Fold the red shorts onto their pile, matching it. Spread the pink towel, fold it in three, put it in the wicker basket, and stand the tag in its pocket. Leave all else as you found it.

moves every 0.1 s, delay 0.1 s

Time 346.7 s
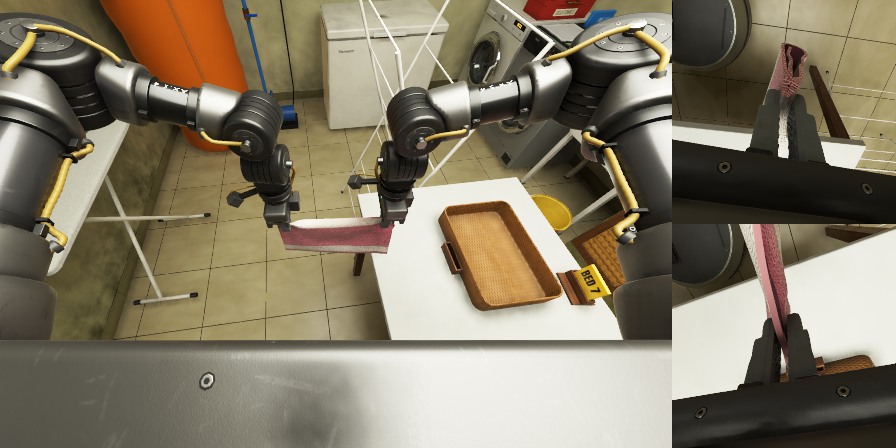C558 R532636336500600500497500600008e587541330 L469636334500600500496500600009e415541332 E500558

R502500500 B501500506
B507500501
B520500499
B535500499
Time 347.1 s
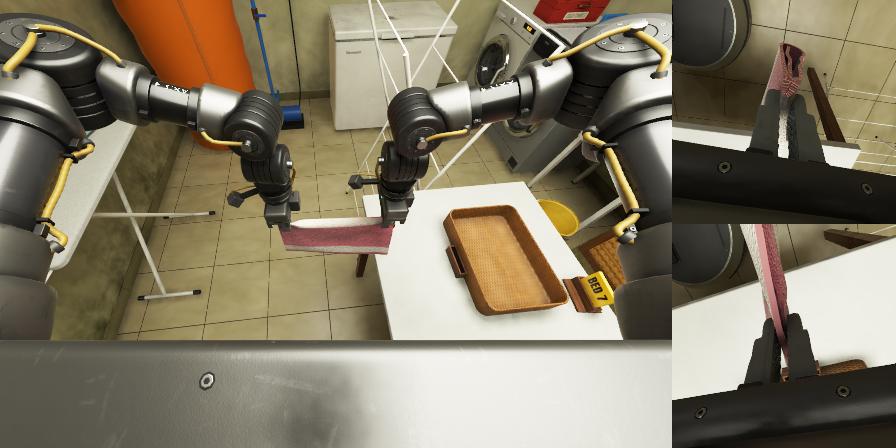C558 R532636336500600500497500600008e586542331 L469636334500600500496500600009e414542332 E500558

B546500500
R499503507499500500500 B551500500
B552500500
B546500500
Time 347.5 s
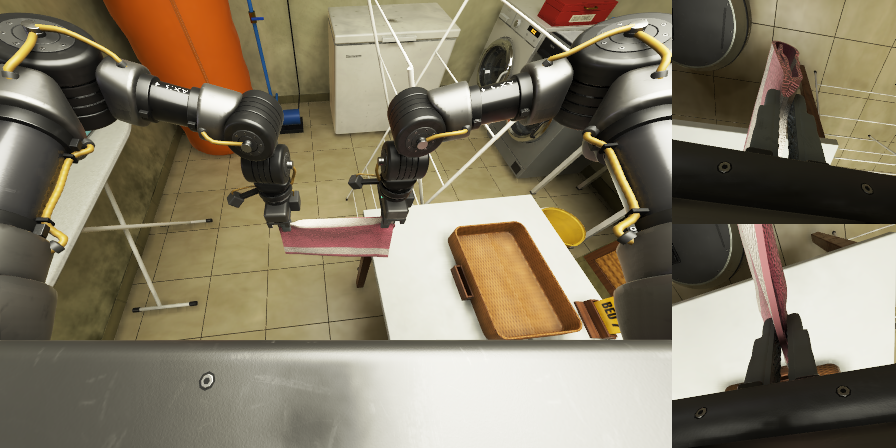C558 R532636335500600500497500600008e586541327 L469636333500600499496501600009e414541327 E500558

B535500500
B522500500
B508500499
B501500494
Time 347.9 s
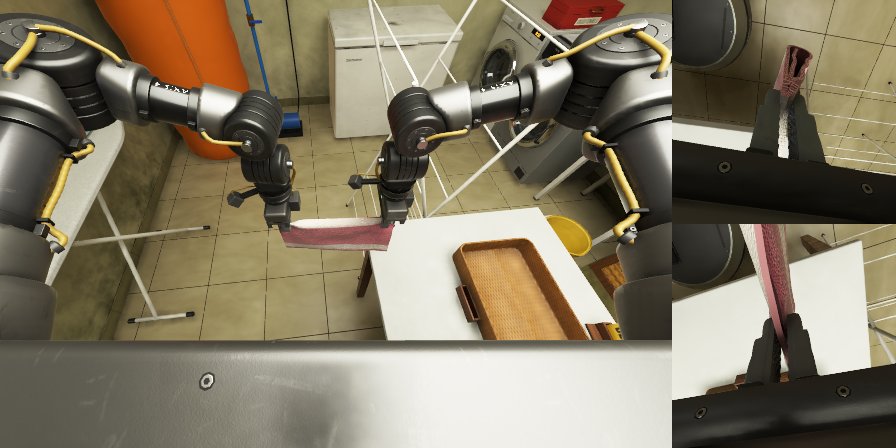C558 R532636335500600500497500600008e586541330 L469636333500600499496501600009e414541330 E500558

B502500486
B505500477
R503501502 L502501503500500501500 B507500469
B510500461
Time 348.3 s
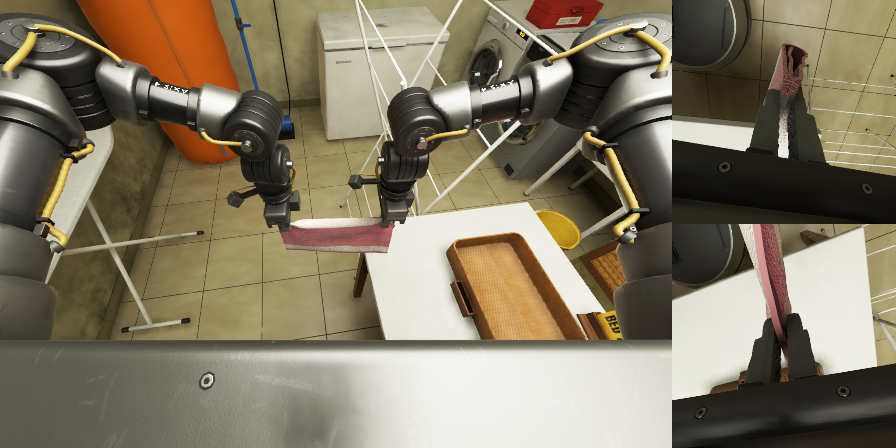C558 R532636336500600500497500600008e585542333 L469636334500600500496500600009e414542331 E500558

B512500454
L501499499 B513499447
B514499440
L501499499 B515499436
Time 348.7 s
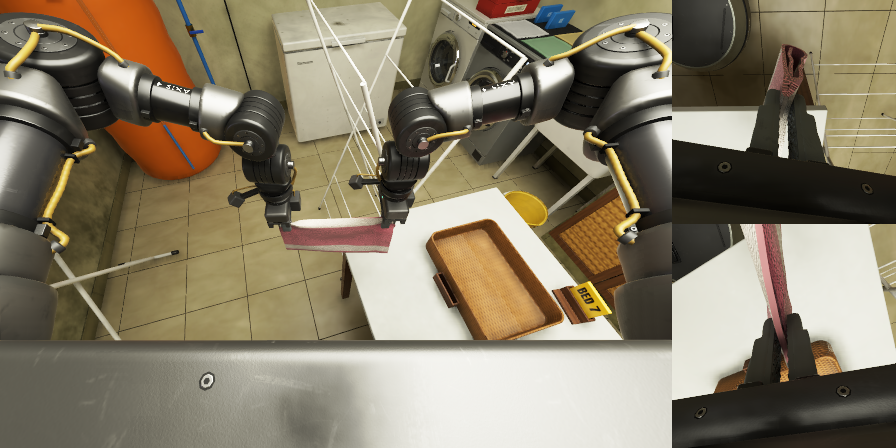C558 R532636336500600500497500600008e584541332 L470636334500600500496500600009e413541328 E500558

R502500500 L502500501500501500500 B516499432
L501500501 B518499426
B519499422
R501500500500501500500 B519498419
